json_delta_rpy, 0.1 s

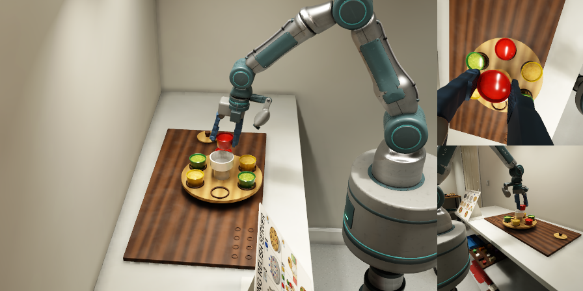R 553 -53 1039, 12 -2 -99, -99 8 -12, 56. Base. Camera 414 1546 2026, 10 -84 -53, -99 -11 0

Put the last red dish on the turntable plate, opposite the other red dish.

{"arm": {"position": {"x": 0.4, "y": 23.8, "z": -0.2}, "rotation": {"roll": -0.1, "pitch": 0.1, "yaw": 3.5}, "grip": 0.51}}
